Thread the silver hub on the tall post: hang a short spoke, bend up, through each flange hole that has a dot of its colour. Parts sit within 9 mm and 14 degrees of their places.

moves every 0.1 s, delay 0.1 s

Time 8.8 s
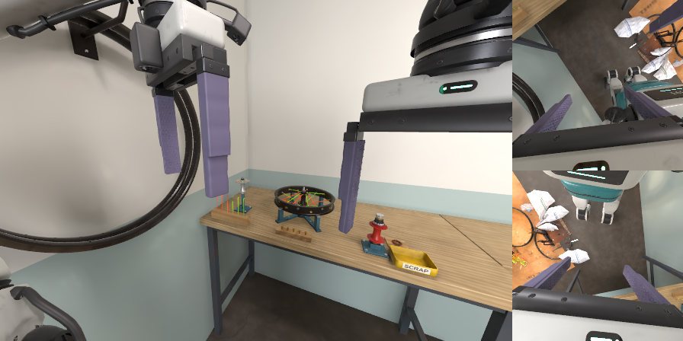C515 R543533290500600500430500571128e556484218 L478518307499600500570501429128e415486286 E546513

hold
R503502498500502500500 L503496499501499498500
R508505496500504500500 L507489497503498496500e500500500
R518511492500510500500 L514475493508496491500e500500501
R530519486500517500500 L521460490513493484500e500500499
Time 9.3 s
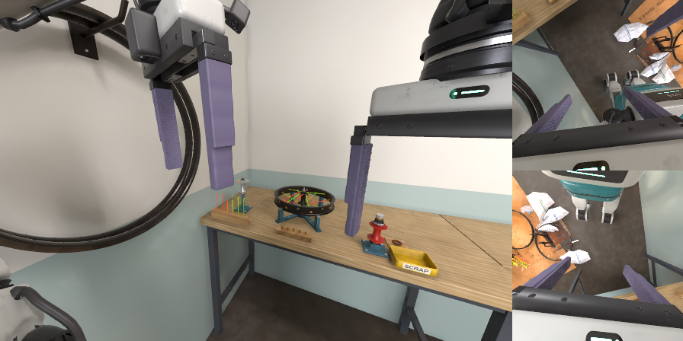C515 R546535288500600500434500575128e558483216 L480514306504600504572500430128e415486286 E546513

R537524482500520500500e530500477 L520453487515491480500e498500497
R540525481500522500500e537505479 L514452485516491479500e495500489
R541526482500523500500e534507479 L505454485516491479500e489502479
R541526481500523500500e532509479 L496457483516492480500e485505477
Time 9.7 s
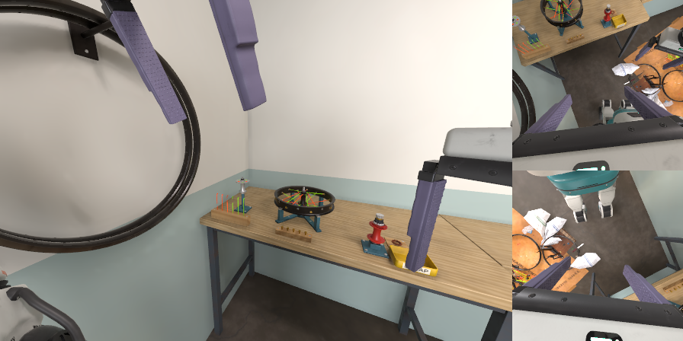C515 R562545281500600500461500592128e570483208 L487494300530591530580493440128e414486283 E546513

R541527480500523500500e530510479 L486460481517492480500e480511478
R543528480500524500500e531514479 L476464481518492480500
R543527479499524499500e529515480 L466468480517493481500
R541525480500523499500e527517481 L458474480516493483500
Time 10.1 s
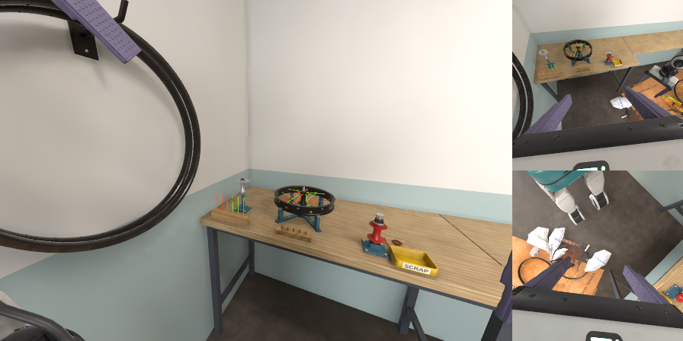C515 R581558272499600500496500600128e584488198 L479476292549566556583483447128e405490273 E546513

R537524483500521500500e526519482 L452480481515494485500
R535523484500519500500e523519485 L450484481513495487500
R527517488499515499500e515513489 L459489485510496490500
R517510492500509499500e509509493 L472494491506497494500e488516490
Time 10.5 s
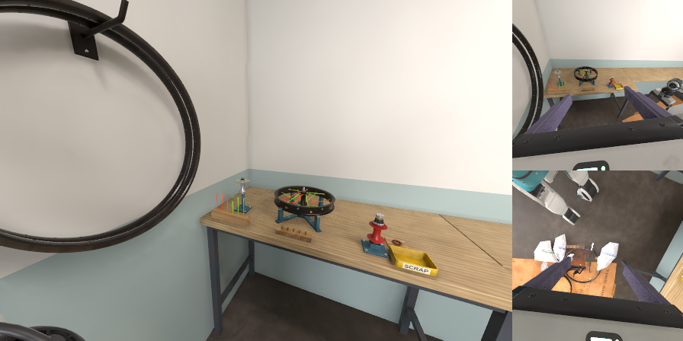C515 R598568265500600500528500596128e596497190 L459468283556540572583476449128e394502266 E546513

R508505496500504500500e505505496 L485498496503499497500
Re502502499
hold
hold
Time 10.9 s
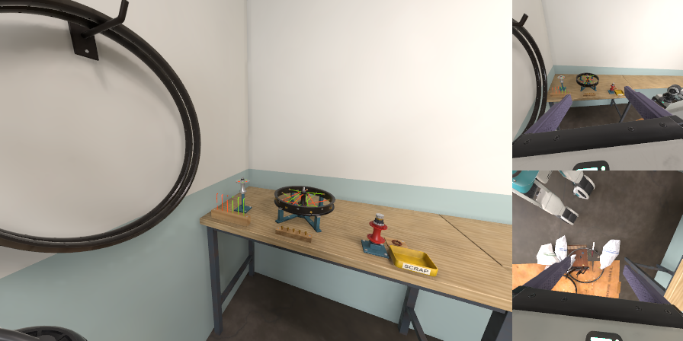C515 R601570263500600500533500594128e599499188 L453467281557535575582474449128e390507263 E546513

R500500500
R500498500 L500497500
R500492500e500492500 L500492500e501492499
R500485500e500484500 L500485500e500484500
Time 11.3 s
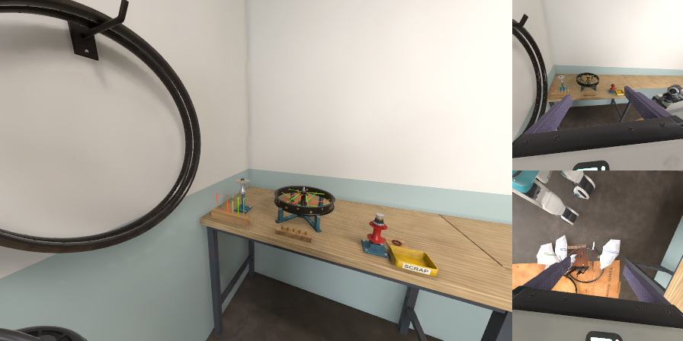C515 R601570263500600500533500594128e599499188 L453466281557535575582475449128e391507263 E546513

R500479500e500479500 L500479500e500479499
R500475500e499478501 L500474500e502476498
R500475501e499478501 L500475500e502476498
R500478500e500479500 L500479500e500479500
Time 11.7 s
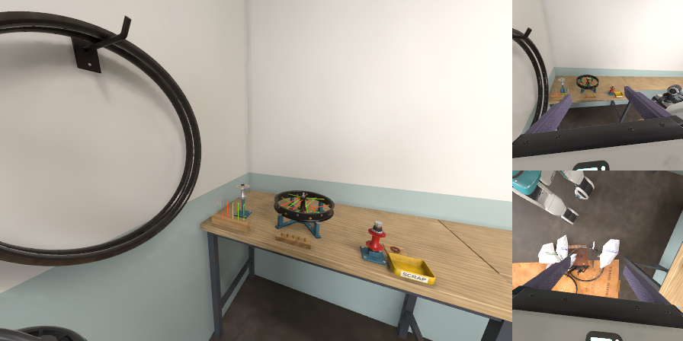C515 R601568263500600500533500594128e598500188 L453465281557535575582474449128e391507262 E546513

R500480500e500480500 L500480500e500480501
R500481500e500481500 L500481500e500480501
R500481500e500481500 L500481500e500481500
R500481500e500481500 L500481500e500481500
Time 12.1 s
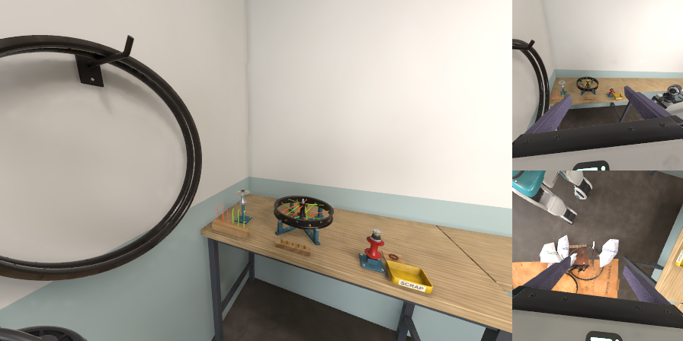C515 R601568263500600500533500594128e598500188 L453465281557535575582475449128e391507262 E546513

R500482500e500481500 L500482500e499482500
R500483500e501481500 L500483501e499482501
R500488500e501482500 L500488500e497485502
R500494500e501490500 L500494500e498492502
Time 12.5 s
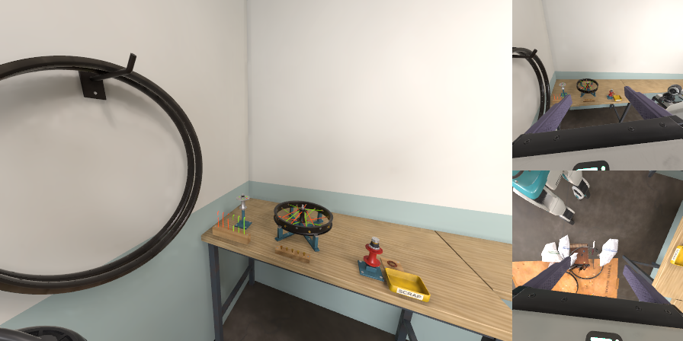C515 R601569263500600500533500594128e598500188 L453466281557535575582475449128e391507262 E546513

R500499500
L500500500
hold
hold
E493503
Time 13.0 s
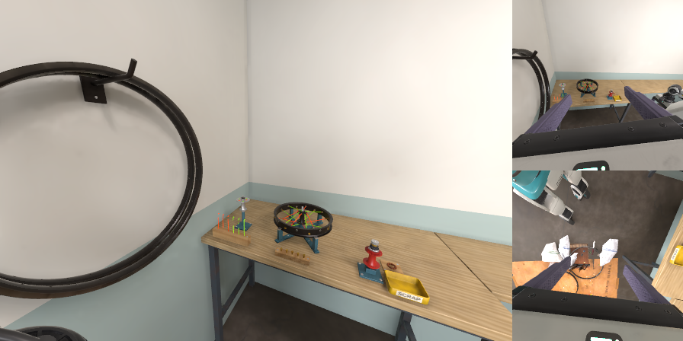C515 R601570263500600500533500594128e599499188 L453467281557535575582475449128e390507263 E546513

E471514
E439530
E407546
E386556
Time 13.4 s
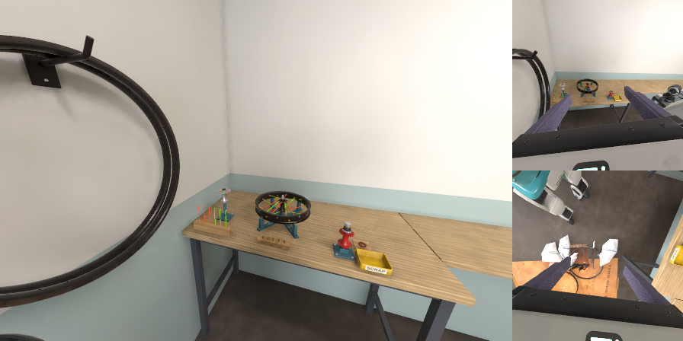C519 R594568278500600500518500598128e603497204 L445465273544535583589475463128e386505245 E537518

E381558
E393552
E422538
hold
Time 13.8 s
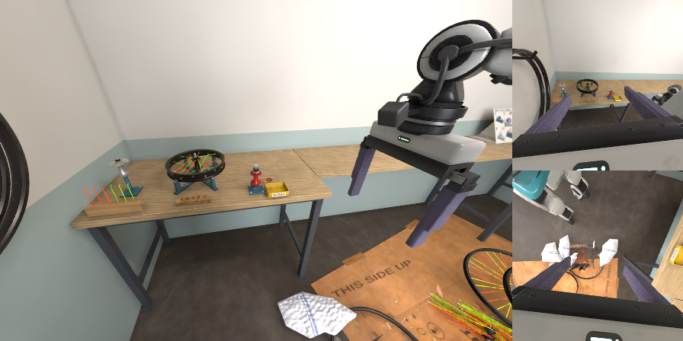C533 R558563317500600500469500595128e602492256 L430459241500535594596475510128e391500189 E509532

hold
hold
hold
hold
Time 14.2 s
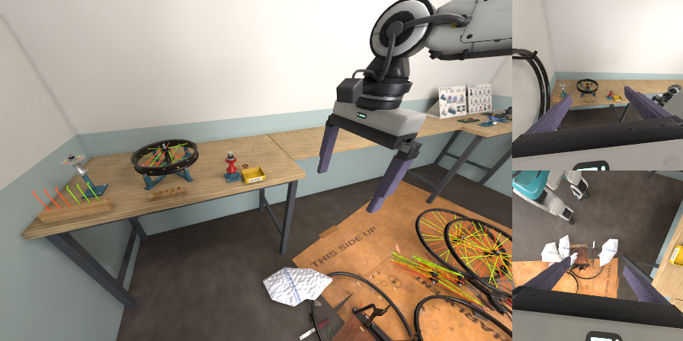C536 R549562323500600500459500591128e598491266 L429458234490535593595475519128e395498179 E503534

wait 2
B502500502
B507500508
B516500517
B525501527
B534501536
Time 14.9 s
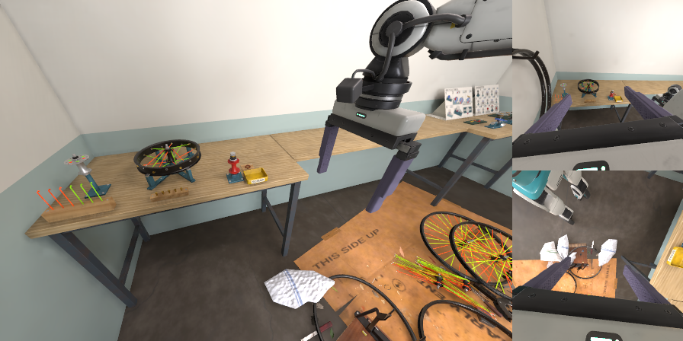C536 R549561323500600500459500591128e598491267 L429458234490535593595475519128e395498179 E503534

R499501502 L499500502500499500500 B541502545
B548502553
B553503559
B558503564
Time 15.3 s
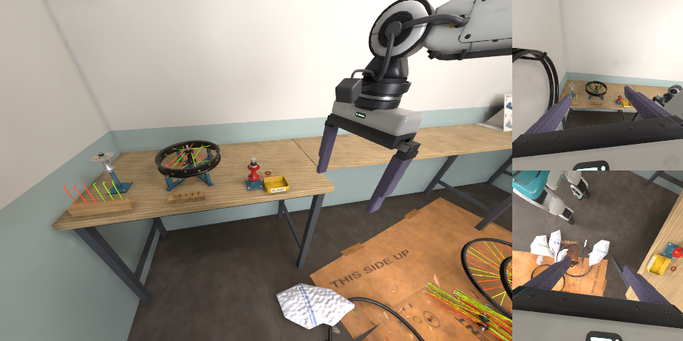C536 R548562323500600500459500591128e598491267 L429458234489534593595475520128e396498179 E503534

R499500501 B563504568
B566504572
B567505574
B567505575
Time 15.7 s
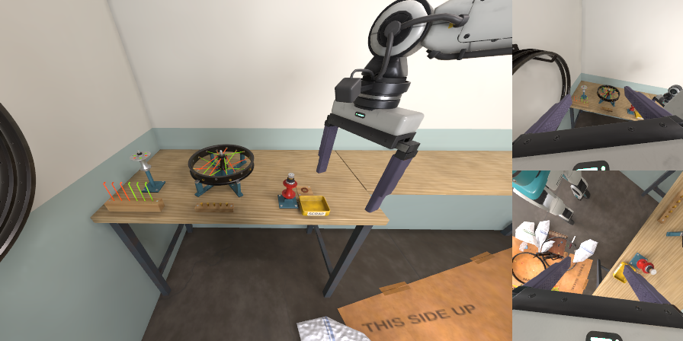C536 R548562323500600500459500591128e598491267 L429458234489535593595475520128e396498178 E503534

B567505574
B566504572
B563504569
B559504565
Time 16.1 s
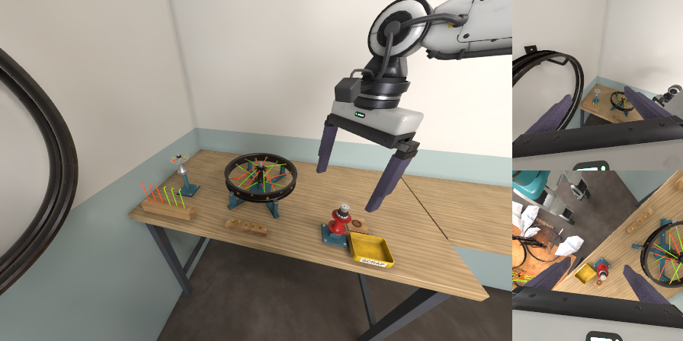C536 R548562323500600500459500591128e598491267 L429458234489535593595475520128e396498178 E503534

B554503559
B548502553
B541502546
B534502537
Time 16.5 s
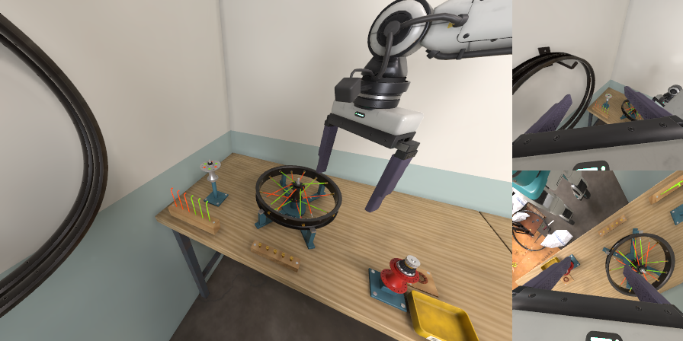C536 R548562323500600499459501591128e598491266 L429458234489535593595475520128e396498178 E503534

B526501528
R500499498 B517500519
R501499498 L501500498 B508500510
R502499498 L501500498 B503500506
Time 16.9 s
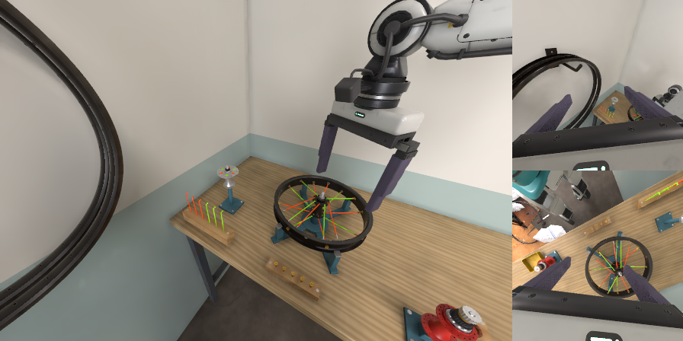C536 R548562323500600499459501591128e598490266 L429458234489535593595475520128e396498178 E503534

B504500513
B508500527
R499501502 L500500502 B513500541
B517500552
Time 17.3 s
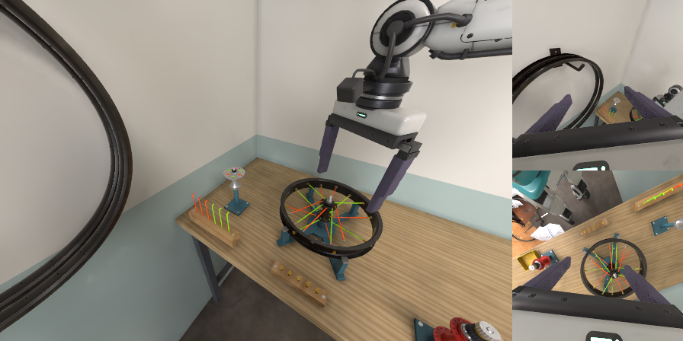C536 R549561323500600500459500591128e598491267 L429458234489535593595475520128e396498179 E503534

B520501561
R499500500 L499500500 B521502567
L499500500 B522502571
B523501573
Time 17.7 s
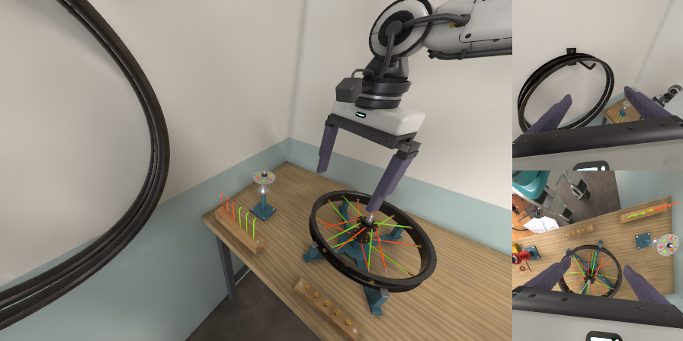C536 R548561323500600500459500591128e598491266 L429458234489535593595475520128e396498178 E503534

B523501571
B521501567
B519501561
B516501552
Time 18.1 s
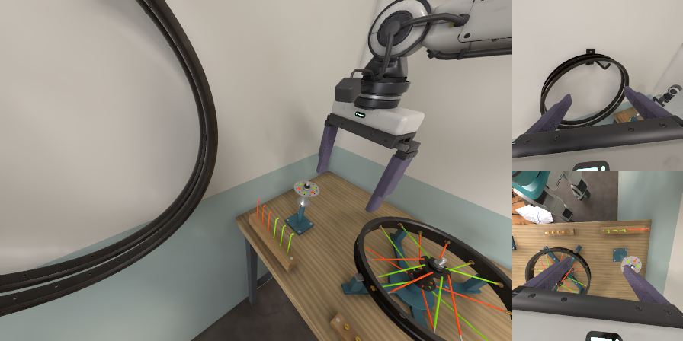C536 R548562323500600500459500591128e598491266 L429458234489535593595475520128e396498178 E503534

B512501541
B509501528
B505500515
R501500499 L500500500
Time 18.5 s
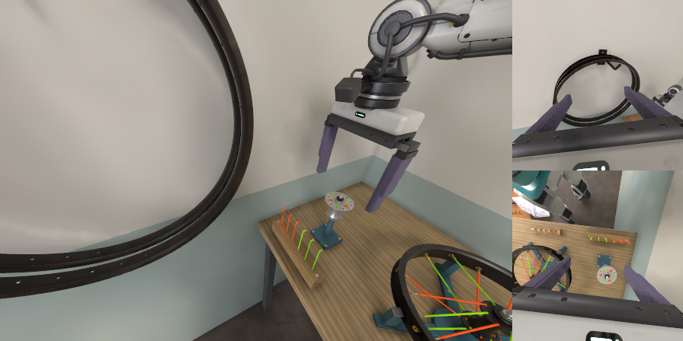C536 R548561323500600500459500591128e598491266 L429458234489535593595475520128e396498178 E503534

R502500499
hold
hold
hold
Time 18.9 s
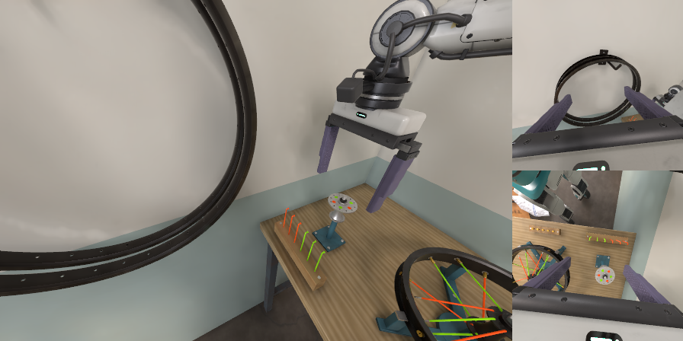C536 R549561323500600500459500591128e598491266 L429458234489535593595475520128e396498178 E503534

R499505497500500500460
R497511492500500500460
R494522486500500499460
R491531482500499500460
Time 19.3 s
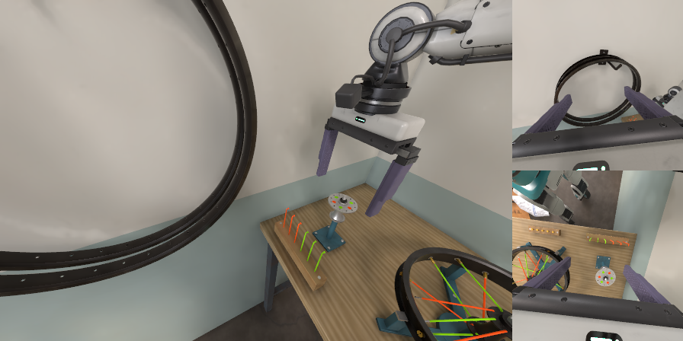C536 R548564321500600500459500591127e599491266 L429458234489535593595475520128e396498178 E503534

R489539480500499500460
R490542480500499500460e506513508
R492541483500499500460e506516510
R494538488500500501471e502513510
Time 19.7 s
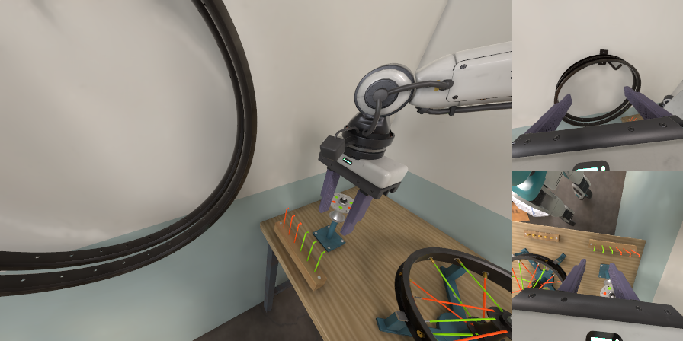C536 R544580312501600500458500591047e601495268 L429458234489535593595475520128e396498178 E503534

R496531492
R498524495
R499517497500499500500
R499510499e501508505
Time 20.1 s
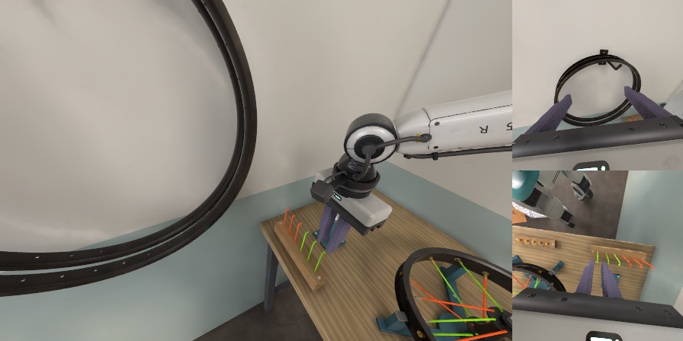C536 R542595308500600500458500591018e602499272 L429458234489535593595475520128e396498178 E503534

R500505500
hold
hold
hold
